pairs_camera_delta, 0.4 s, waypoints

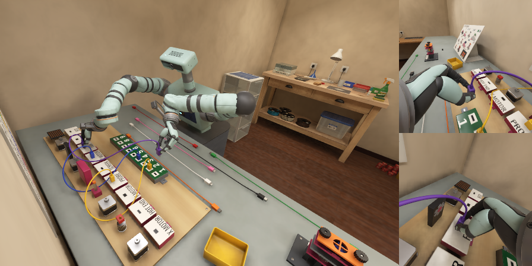R -513 47 803, -37 90 23, -72 -43 54, 3, tips 15 28 104, 14 50 105, 5 37 53. L -143 61 664, -55 82 -12, -74 -42 53, 4, tips 13 -26 104, 14 -50 106, 6 -38 53. Base. Camera 565, 12 -85 -51

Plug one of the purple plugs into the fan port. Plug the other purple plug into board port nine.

R: position x=-2 y=+12 z=+7 rotation rx=+0.1 ry=+0.1 rz=-0.1 grip=-3 thumb thumb_x=+2 thumb_y=+30 thumb_z=-16 index index_x=+6 index_y=-29 index_z=-17 middle middle_x=+0 middle_y=+0 middle_z=+1 | L: position x=+0 y=+0 z=+0 grip=-4 thumb thumb_x=+3 thumb_y=-14 thumb_z=-4 index index_x=+2 index_y=+15 index_z=-6 middle middle_x=+0 middle_y=+0 middle_z=+1 | base forward=+0 left=+0 turn_left=+0.0
